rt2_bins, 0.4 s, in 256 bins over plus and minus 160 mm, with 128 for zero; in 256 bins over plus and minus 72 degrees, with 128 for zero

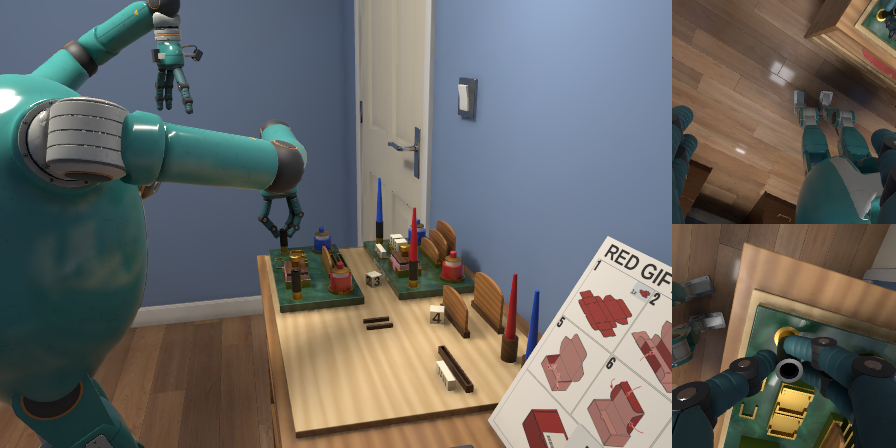R 496 28 85, 0 0 -100, 99 -15 0, 8, tips 0 -13 145, 12 8 145, -12 16 147. L 358 254 383, 0 -1 -100, 0 -100 1, 126, tips 0 75 145, 12 -74 147, -12 -74 147. Base. Camera -181 -1047 507, 59 75 -31, 78 -62 -3

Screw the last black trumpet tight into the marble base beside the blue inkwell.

0 128 128 128 128 128 128 200 128 121 128 128 140 130 128 134 128 128 128 128 128 128 128 0 128 128 128 128 128 128 128 128 128 128 128 128
